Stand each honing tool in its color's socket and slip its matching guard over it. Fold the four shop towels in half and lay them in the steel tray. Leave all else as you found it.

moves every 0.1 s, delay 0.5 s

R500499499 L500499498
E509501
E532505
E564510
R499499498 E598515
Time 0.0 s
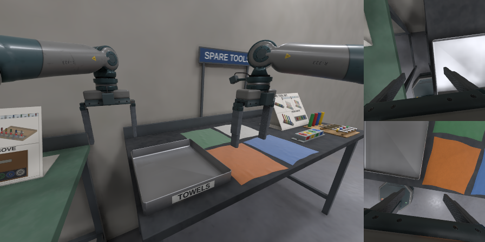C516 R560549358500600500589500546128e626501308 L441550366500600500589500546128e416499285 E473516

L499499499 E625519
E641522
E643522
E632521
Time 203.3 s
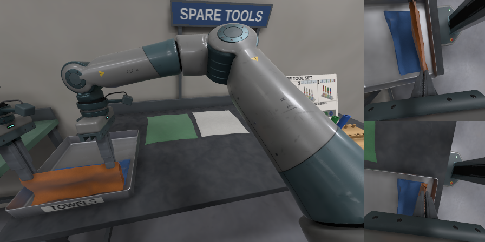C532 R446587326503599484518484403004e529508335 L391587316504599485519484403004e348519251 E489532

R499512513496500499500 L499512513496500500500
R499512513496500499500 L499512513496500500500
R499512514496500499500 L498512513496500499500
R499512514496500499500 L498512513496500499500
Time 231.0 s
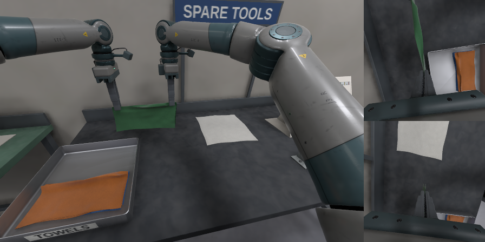C532 R489564390500600499518499402003e558507340 L433564380500600500518500402004e398505304 E489532

R450499480 L449499479
R450500480 L449499480
R453501481501500501500 L452500481
R457502482 L456501482
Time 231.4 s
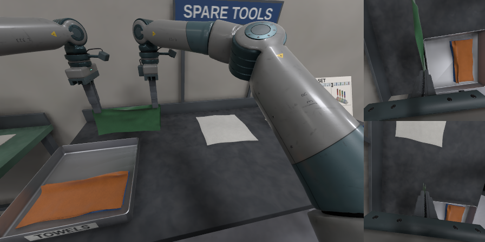C532 R471564384501600499518499402003e544506338 L416564373501600500519500402004e385506295 E489532

R465505485 L465505485499500501500
R473509488 L473509488
R483514492 L483514492
R491518496 L491518495
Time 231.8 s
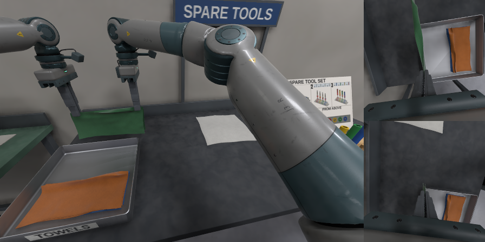C532 R454564378501600499519499402003e528508335 L398564367501600500519500402004e375507287 E489532

R497521497 L497520497
R501522498 L500521498
R502521498 L501521498501500500500
R502520497501500500500 L501520498502500500500e494508498
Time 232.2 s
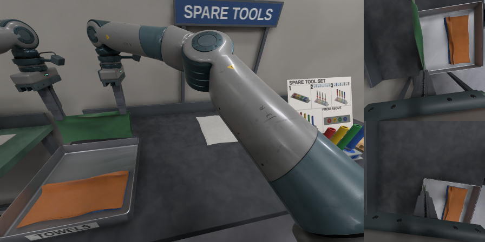C532 R442566373500600499518499402003e517511332 L387566362501600499519499402004e368510281 E489532

R502519496502500500500 L502519496503500501500
R502518494503500501500 L502517495503500501500
R503516492504500501500e511498503 L503515492504500501500
R504514490505500501500 L503513490505500501500
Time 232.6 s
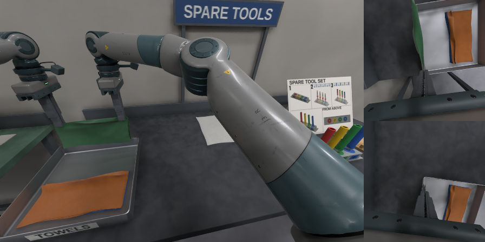C532 R440573372500600500519500402003e516514332 L385574362500600499519499402004e365513279 E489532

R504511488506500501500 L503511487506500501500
R504510485506500502500 L504510485507500501500
R504509484506500502500 L504509485506500501500
R505509484506500502500 L504510485506500501500
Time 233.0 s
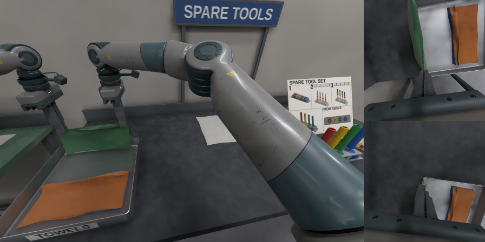C532 R441580371500600502519502402003e518515335 L385580361500600502519502402004e362515277 E489532

R504510485505500501500 L504510485505500501500
R504511485505500501500 L504511485505500501500
R504512485504500501500 L504511485505500501500
R504513485504500501500 L504512485505500501500
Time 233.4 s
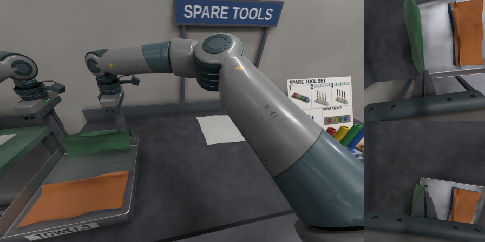C532 R441584368499600509518509402003e523512335 L386584357498600509519509402004e358517272 E489532

R504513486504500501500 L504512486504500500500
R504512486504500501500 L504513486504500500500
R504512486504500501500 L504513486504500501500
R504512486504500501500 L504513485504500501500e492507486
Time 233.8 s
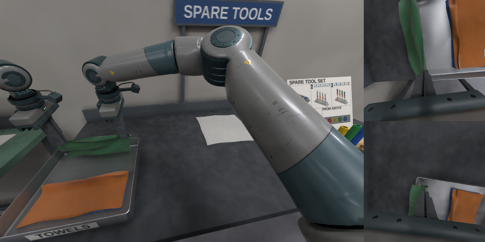C532 R442588363497599515518515403003e527509335 L387588352497599515519515403004e353519265 E489532

R504513485504500501500 L504512485504500501500e493506487
R504513485504500501500 L504512486504500500500
R504513485504500501500 L504513485504500500500
R504513486504500500500 L503513486504500500500
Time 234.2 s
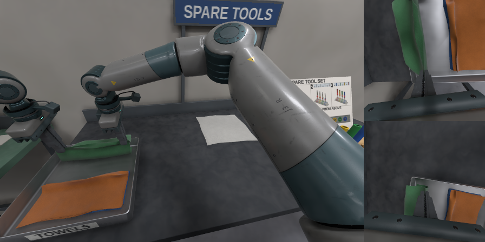C532 R443592359496598520518520404003e529507335 L388593348497598520518520404004e350522260 E489532

R503512486504500500500 L503512486504500501500
R503512486504500500500 L503512486504500501500
R504511486504500501500 L504511486
R504511486503500501500e494496495 L504511486503500501500
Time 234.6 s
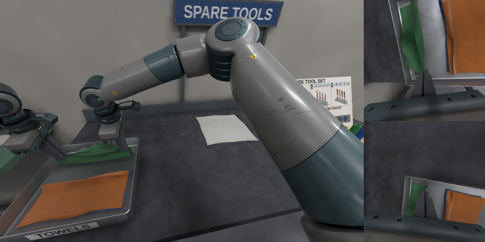C532 R444597354495597524518525405003e529505334 L388597343496597525518525405004e347524255 E489532

R504510487503500501500 L504510487
R504510487 L504509487502500500500
R503508489502500500500 L503508489502500500500
R503507491 L503507490
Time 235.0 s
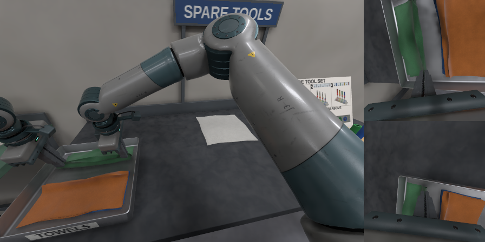C532 R445601350495596529518529406003e528504333 L389602339495595529518530406004e345528251 E489532

R502505493 L502505493
R502503495501500500500 L502503495501500500500
hold
hold
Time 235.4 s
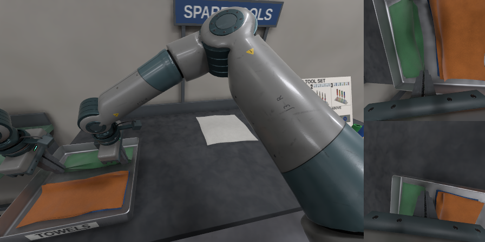C532 R446605345494595532517532407003e526502331 L390606334495595532518532407004e342531246 E489532

hold
hold
hold
hold
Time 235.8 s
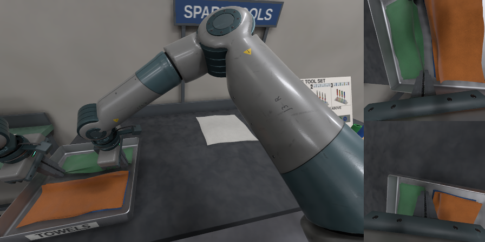C532 R446607343494594533518533407003e525502330 L391608333494594533518533408004e342533245 E489532

R503499499 L502498499
hold
hold
R502499500 L502499500
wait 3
R501499499500500501510
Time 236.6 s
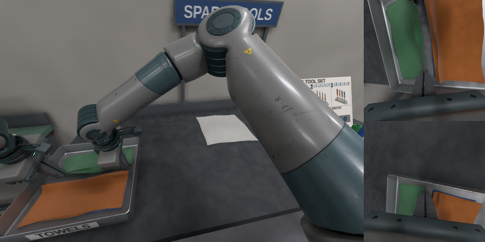C532 R446607343494594533518533407003e525502330 L391608333495594533518534408004e342533245 E489532

R501499499500500501504 L501498499
R501498498 L501497498500500501506
R501497498500500500506
R501496498500500500513 L501496498500500500507
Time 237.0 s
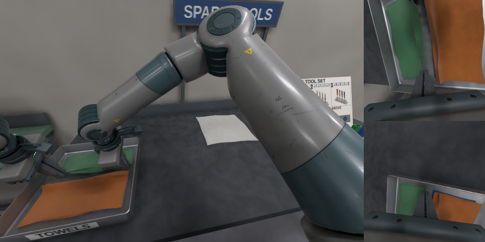C532 R447607343494594533518533407003e525502330 L391608333495594533518534408004e342533245 E489532

R501496498 L502496498
R502496498501500500519 L501495497500500500506
R502495497 L502495497
R502494496500500500522 L502493496500500500503
